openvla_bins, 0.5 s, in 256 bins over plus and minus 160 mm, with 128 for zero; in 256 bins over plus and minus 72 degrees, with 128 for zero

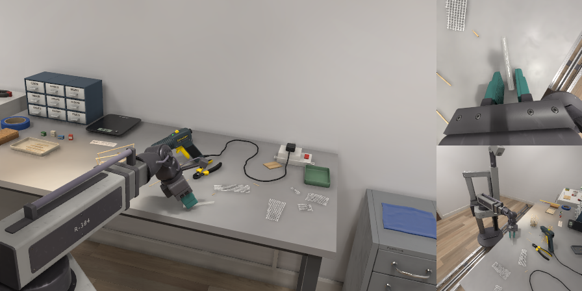R -89 167 1294, 44 73 52, 35 39 -85, 24. Base. Camera 694, 7 -92 -39

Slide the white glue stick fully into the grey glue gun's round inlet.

128 130 129 127 127 131 57 128 128 128
